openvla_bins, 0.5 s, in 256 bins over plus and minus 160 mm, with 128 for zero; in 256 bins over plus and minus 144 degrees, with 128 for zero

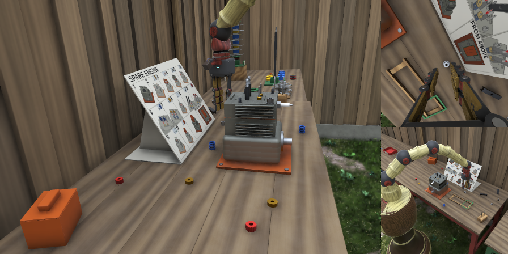R 130 -86 1125, 8 94 32, -72 -17 68, 30. Base. Camera 381, -7 -94 -33

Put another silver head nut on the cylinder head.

128 150 139 128 126 127 59 128 128 128
